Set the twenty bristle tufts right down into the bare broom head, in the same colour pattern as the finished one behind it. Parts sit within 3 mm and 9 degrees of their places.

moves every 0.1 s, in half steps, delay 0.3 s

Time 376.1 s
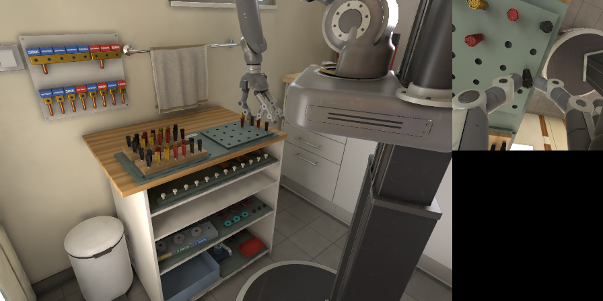C527 R525594515504600497577495437012t500481676i530614665m500516679r470611667e507451454

R403500461500508500500
R404500457500508500500
R408500454500508500500e472508451
R410500452500508502500e474508453
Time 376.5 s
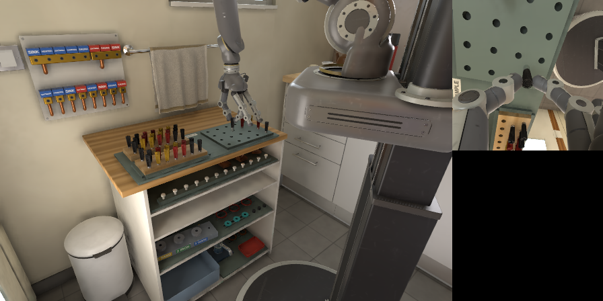C527 R503594506504600497573495432012t500481676i530612667m500516679r470611667e497452442

R412500450498508502500e472512449
R413500448500508500500e474514449
R415502446500508500500e476514447
R417500443500508502500e478514448
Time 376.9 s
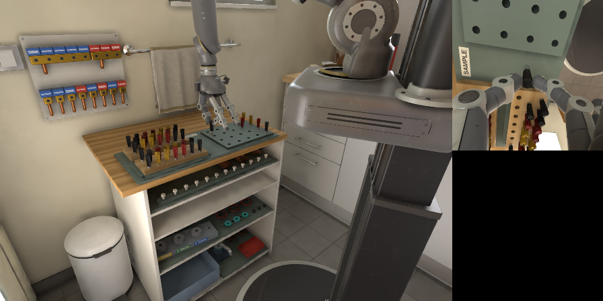C527 R483594496504600496568495427012t500481676i530612667m500516679r470611668e490454430

R419500443500508502500
R421500441500508500500
R422500437498506500500
R422500435
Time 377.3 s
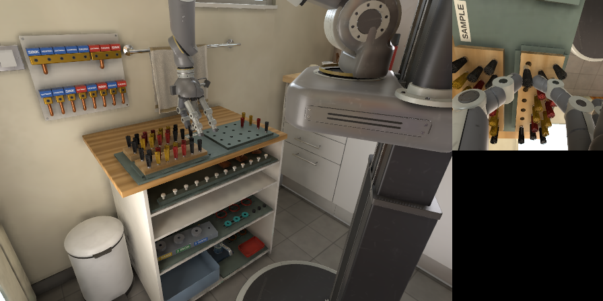C527 R462594482503600496562495422012t500481676i530612667m500516679r470611668e485458417

R426502436500502500500
R430506438
R437510445
R459516461
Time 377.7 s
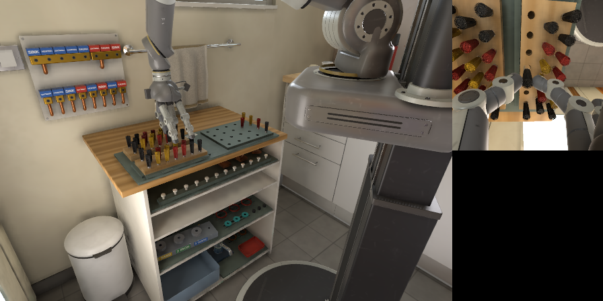C527 R447594469504600496560494420012t500481676i530612667m500516679r470611668e482462406

R478520481
R491514493
hold
hold
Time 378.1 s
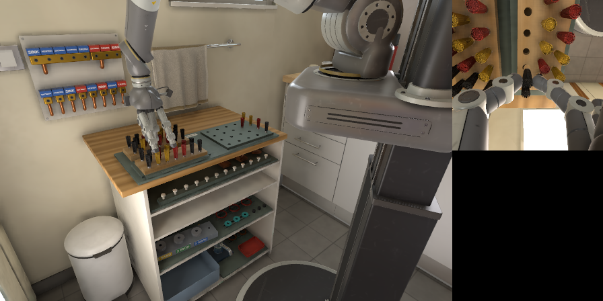C527 R437597460504600496560494420012t500481676i530612667m500516679r470611668e479467400

hold
R500502502
R498506504
R498510502
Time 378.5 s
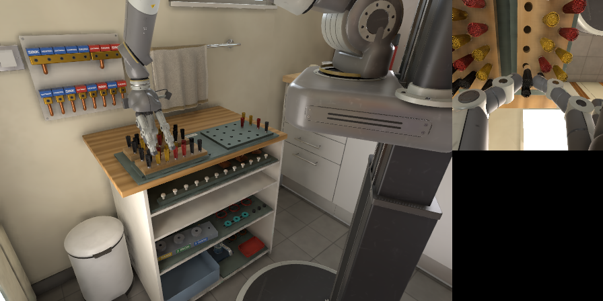C527 R436598460503600496560494420012t500481676i530612667m500516679r470611668e479467400

R500512500
R502508500
hold
R500500500
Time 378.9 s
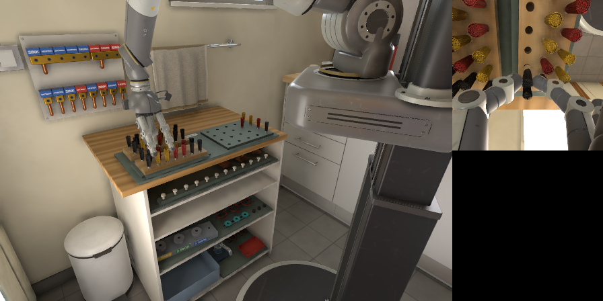C527 R436600461504600496560494420012t500481676i530612667m500516679r470611668e478469401

hold
R500502500
R500506500
R502510500m500496499
R502510500t500501500m500499500
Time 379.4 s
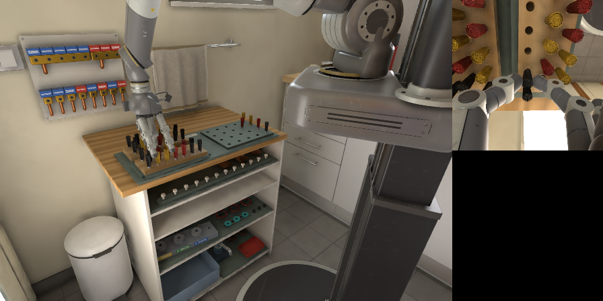C527 R436600461503600496560494420012t500481676i530612667m500516679r470611668e478469401

Rt500499500m500501500
Rt500497500m500502500
R500498500t500496500m500503500
R500484500t500495500m500504500
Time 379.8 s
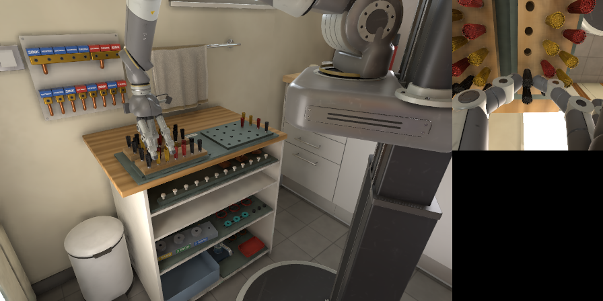C527 R436602461504600496560494420013t500481676i530612667m500517679r470611668e478470401

R504468504t500498499i500506495m500503499r500507495
R520462520t500497499i500509493m500503499r500510493
R539470538500498500500t500498500i500510492r500510492
R557482556500496500500i500507494r500507494
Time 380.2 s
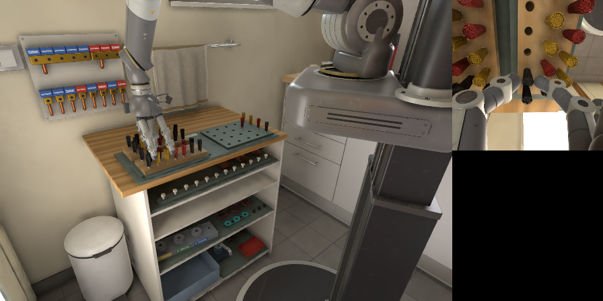C527 R436600461503600496560495420021t500477676i530612667m500521679r470611667e479468401

R572494568500494500500i500505496
R577498573500492500500r500503498
R577500573500492500500
R577500573500492500500r500501499
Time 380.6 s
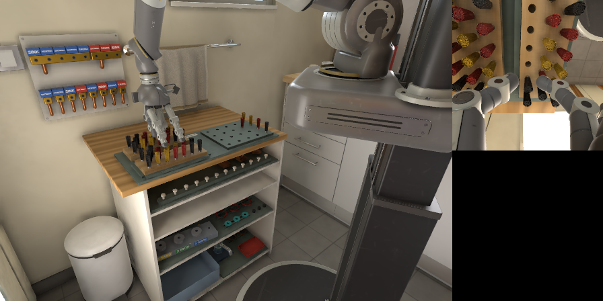C527 R449594472503600496563495422025t500475676i530623658m500523678r470623658e482462408

R577500573500492498500
R577500573500492498500e522490566
R577500573500492500500r500503497
R579498573500492500500
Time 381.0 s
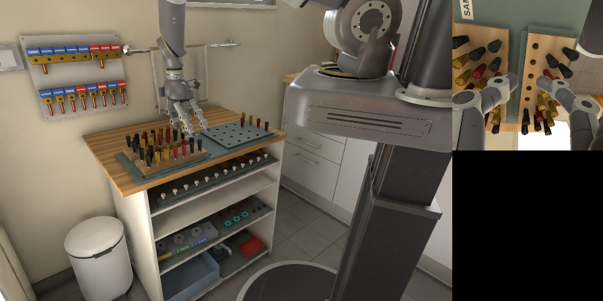C527 R464594487503600496567495426025t500475676i530625657m500523678r470624658e485459421

R579500573500492500500
R577500573502492500500
R577500573502492500500
R577500573500492500500r500504496
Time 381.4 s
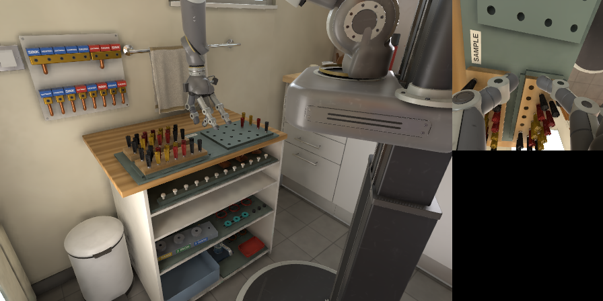C527 R482594503504600496572494431025t500474676i530625657m500523678r470622660e492457437

R577500573500492500500
R577500573500492500500
R577500571502492500500
R573502570
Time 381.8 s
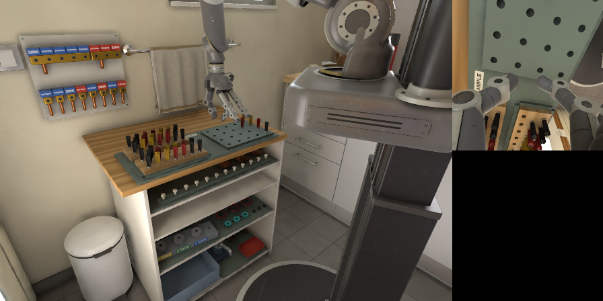C527 R499594519504600496576495436025t500474676i530625657m500523678r470622660e499459451

R566508563
R545518543
R525522523
R509516507
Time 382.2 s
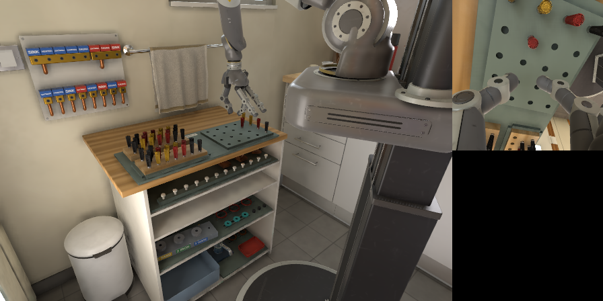C527 R518595537504600497579495439025t500474676i530625657m500523678r470622660e507463464

hold
R500500500
hold
R500502500
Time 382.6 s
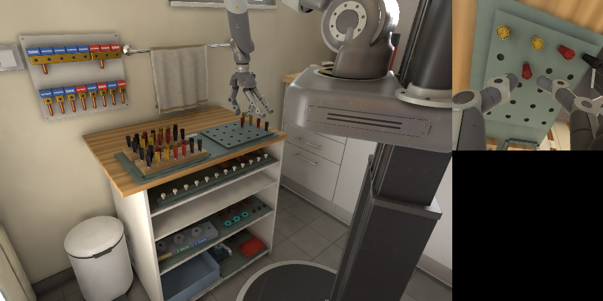C527 R521599540504600497579495439025t500474676i530625657m500523678r470622660e508466467

R500512500
R500522500t500505500m500496500r500503497
R500528500t500506500m500495500
R500526500t500506500m500495500
R500514498t500506500m500495500
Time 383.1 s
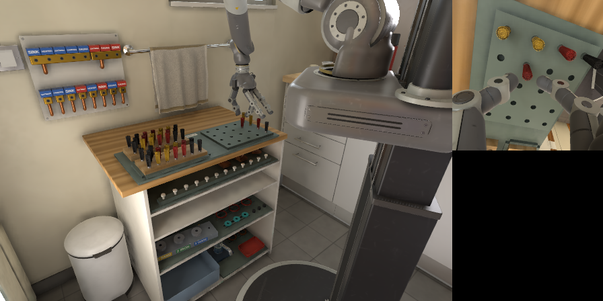C527 R521600540504600497579495439025t500475676i530625657m500523678r470622660e508467468

R500504498t500506500m500495500
Rt500501499m500498499
R500498500t500502498i500496503m500495497r500501499
R500486500i500493505r500499501
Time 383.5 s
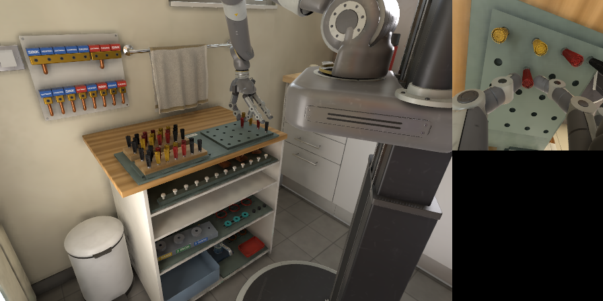C527 R521605540504600497579495439013t500482676i530625657m500518679r470621660e508470469

R498472498t500504499i500492506m500494498r500498502
R491460491i500494505m500495499r500498501
R482456482
R461464462498504498500i500495504r500498501
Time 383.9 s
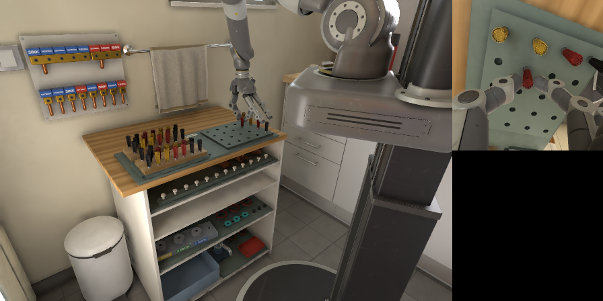C527 R521603540504600497579495439013t500481676i530619661m500517677r470619662e508468468

R439478441498508498500r500494504
R427490430500510500500
R425496428500510500500
R427500428500510500500e467488441
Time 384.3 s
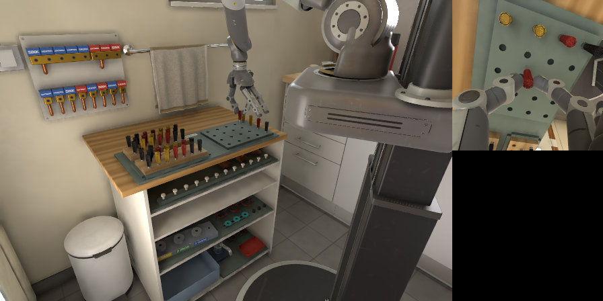C527 R514594533504600496578495437012t500482676i530613666m500517678r470616664e503461459

R425502428500508500500e471488441
R425500426498508500500
R425500426498510500500
R425500428498510500500
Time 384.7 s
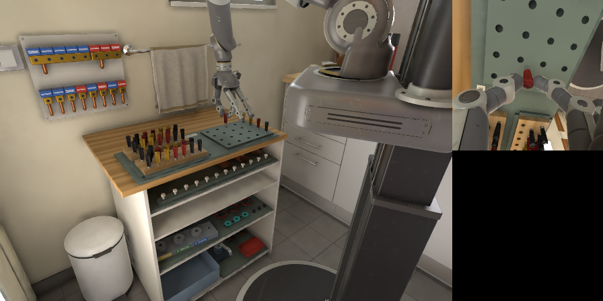C527 R495594515504600497572495431012t500482676i530612667m500517678r470611667e496458445

R425500428500508500500
R425500426500508500500
R425500426498510500500
R425500428498510500500
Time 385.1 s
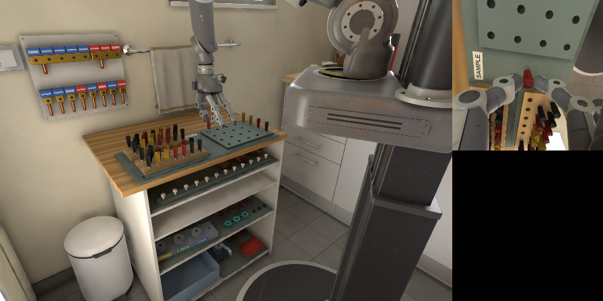C527 R478594499503600496567495426012t500482676i530612667m500517678r470611667e489457431

R427500430500508500500
R427500428
R425502426
R430506432
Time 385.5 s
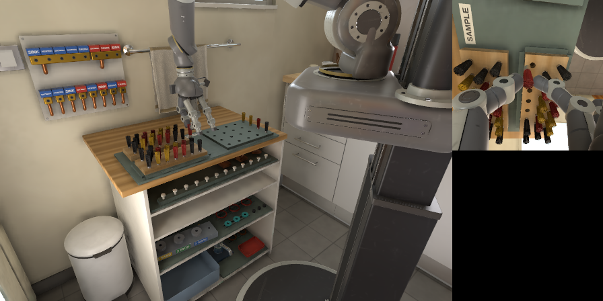C527 R464594485503600496562494422012t500482676i530612667m500517678r470611667e484459416

R439510441
R457516461
R477520479
R493514491
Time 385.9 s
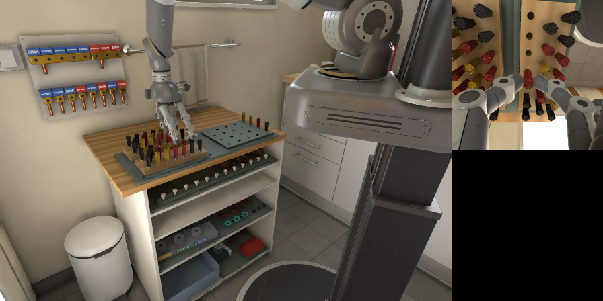C527 R448595469504600496561495421012t500482676i530612667m500517678r470611667e481463405

hold
hold
R500500502500502500500
hold
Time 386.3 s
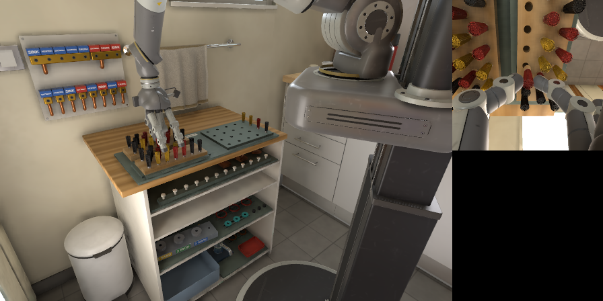C527 R443598465503600496561495421012t500482676i530612667m500517678r470611667e480465403

hold
R500502502
R499506506
R498512504
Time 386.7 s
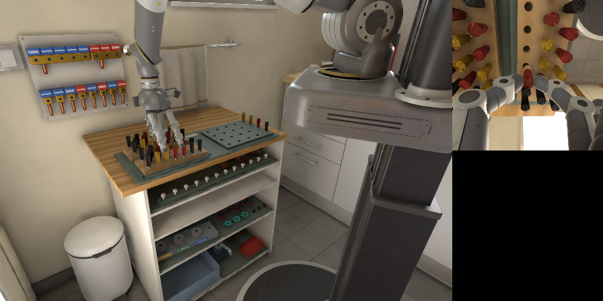C527 R443598465503600496560495420012t500482676i530612667m500517678r470611667e480465403

R500514502
hold
hold
hold
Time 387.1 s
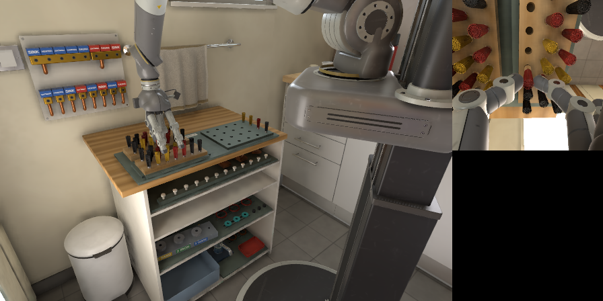C527 R443600466504600496560494420012t500482676i530612667m500518678r470611667e479467404

R500506498
R498512498t500502499i500499501m500495498
R498510500t500501500i500499500m500498500
R500506502t500499500i500500499m500501500
R502502500t500498500i500501499m500502500
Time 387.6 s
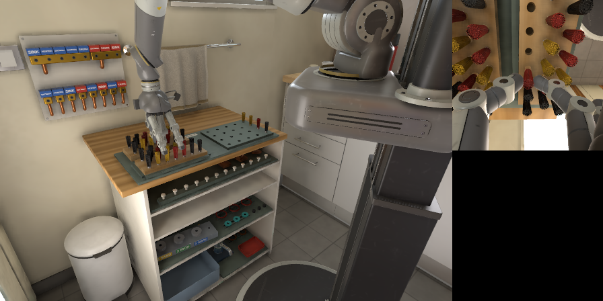C527 R442602466503600496560495420012t500482676i530612667m500518678r470611667e479468404

R502498500t500496500m500503500
R500484500t500496500m500504500
R504470504t500496500i500503498r500504497
R520464514t500496500i500508495r500508494
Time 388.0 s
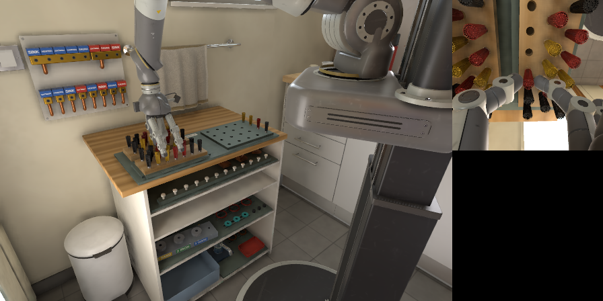C527 R443602466503600496560495420017t500480676i530612667m500520679r470611667e479469405

R536468528500498500500i500510493r500510493
R558480544500496500500i500508494r500508494e518466534
R573492556500494500500i500504496r500505496
R580498561500494500500i500502498r500502498
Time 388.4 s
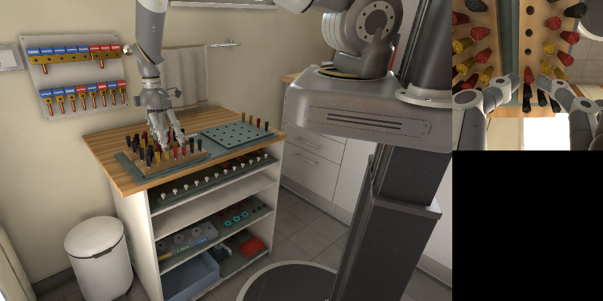C527 R445596468503600496560495421024t500476676i530618663m500523679r470617663e481463405

R582500561500494500500i500502498r500504497
R582500561500492500500
R582500561500492498500r500502498
R580498561500492498500
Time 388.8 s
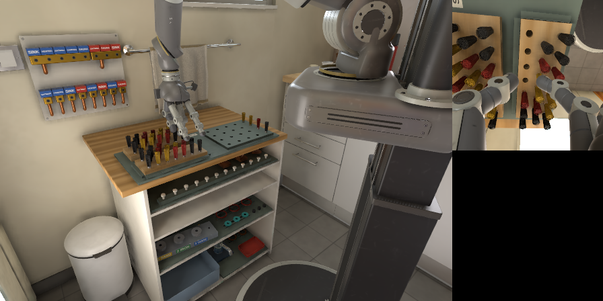C527 R462594480503600496564495423025t500475676i530623658m500523679r470622660e485457417

R581500559500492500500
R582500561500494500500
R582500561500494500500
R580500561500492500500
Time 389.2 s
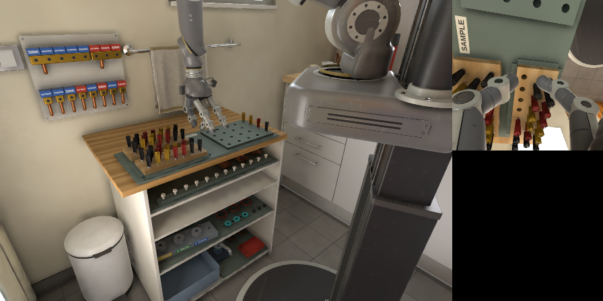C527 R482594495503600496570495428025t500475676i530624657m500523679r470625657e490455430

R580500561500492498500
R582498561502494498500
R582498561502494500500
R582500561500494500500
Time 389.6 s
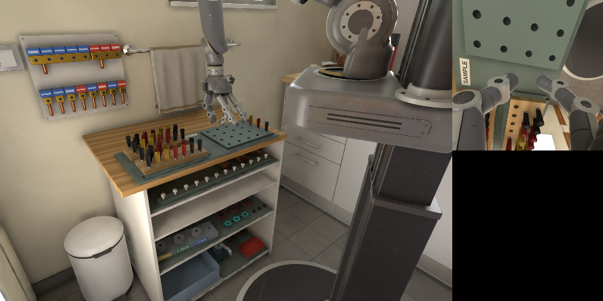C527 R498594507503600496573495432025t500475676i530624657m500523679r470625657e497454443

R582500561500492500500
R580500561500492500500e545504557
R579500559500494500500
R575504556
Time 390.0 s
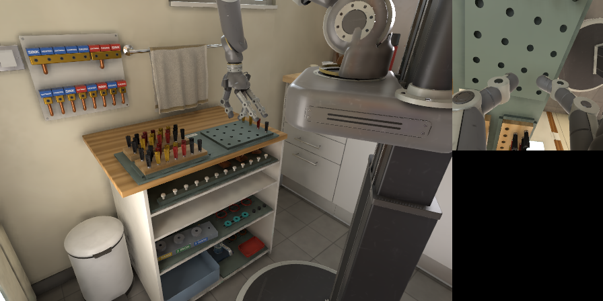C527 R517594521504600496577494436025t500475676i530624657m500523679r470625657e505455456

R568510550
R546518535502500500500
R524522517
R509514507
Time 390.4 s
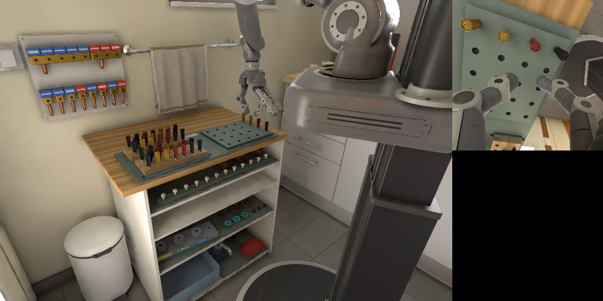C527 R534595534504600496579494439025t500475676i530624657m500523679r470625657e515459468

hold
hold
hold
hold
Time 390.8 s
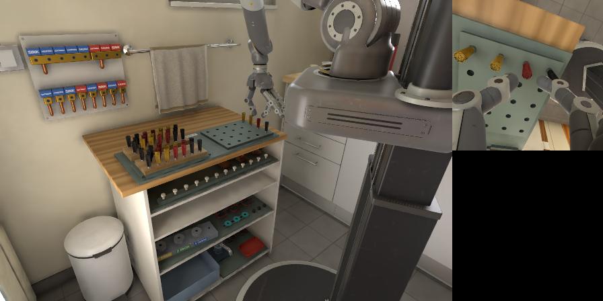C527 R539599537504600496579495439025t500475676i530624657m500523679r470625657e516461471

R498512500
R500524500t500505500m500494500
R500528500t500506500
R498526500t500506500m500493500
R498516498t500506499m500493499
